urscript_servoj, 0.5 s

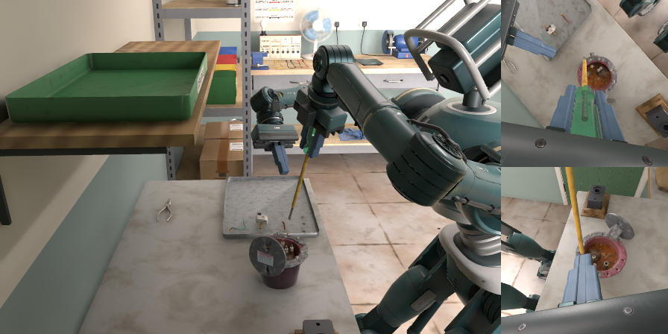R joints 94 49 -85 99 -44 67 -68, 435 -76 254, -17 75 -63, 94 33 13, 0. L joints 116 33 -79 104 -64 88 -73, 395 39 353, 12 -33 -94, -47 81 -35, 23. Torso joints 351. Base. Camera 568 956 703, -4 -92 -39, -100 5 -1
servoj([1.6427, 0.8568, -1.4789, 1.7347, -0.7750, 1.1774, -1.1825]) # right
rq_move(255) # right
servoj([2.0169, 0.5717, -1.3717, 1.8120, -1.1248, 1.5283, -1.2715]) # left
rq_move(201) # left
set_torso([0.351])
set_base([0.000, 0.000, 0.0000])

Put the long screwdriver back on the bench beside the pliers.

servoj([1.7970, 1.0354, -1.4384, 1.9980, -0.7623, 1.0209, -0.8520]) # right
servoj([1.8903, 0.6582, -1.2932, 1.9774, -1.1836, 1.3059, -1.4200]) # left
rq_move(254) # left
